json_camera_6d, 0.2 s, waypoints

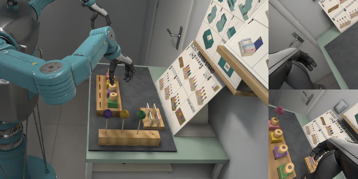R -58 -40 1072, -13 85 51, 79 -23 57, 51, tips 15 13 125, 23 80 126, 6 80 126. L -189 -334 1471, -14 85 52, -95 4 -32, 50, tips 15 -14 124, 24 -79 125, 6 -79 125. Base. Camera 715, 13 -85 -52
{"right": {"position": [-0.058, -0.040, 1.072], "rotation": [-0.598, -0.479, 0.642, 0.791, -0.226, 0.568], "gripper": 0.051, "thumb": [0.015, 0.013, 0.125], "index": [0.023, 0.080, 0.126], "middle": [0.006, 0.080, 0.126]}, "left": {"position": [-0.189, -0.334, 1.471], "rotation": [0.285, 0.533, -0.797, -0.948, 0.036, -0.315], "gripper": 0.050, "thumb": [0.015, -0.014, 0.124], "index": [0.024, -0.079, 0.125], "middle": [0.006, -0.079, 0.125]}, "base": [0.000, 0.000, 0.000]}

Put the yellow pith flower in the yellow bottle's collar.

{"right": {"position": [-0.047, -0.009, 1.027], "rotation": [-0.684, -0.447, 0.577, 0.718, -0.273, 0.640], "gripper": 0.051, "thumb": [0.016, 0.014, 0.125], "index": [0.024, 0.080, 0.126], "middle": [0.006, 0.080, 0.125]}, "left": {"position": [-0.189, -0.335, 1.471], "rotation": [0.285, 0.534, -0.796, -0.948, 0.036, -0.316], "gripper": 0.050, "thumb": [0.016, -0.014, 0.124], "index": [0.024, -0.080, 0.125], "middle": [0.006, -0.078, 0.125]}, "base": [0.000, 0.000, 0.000]}
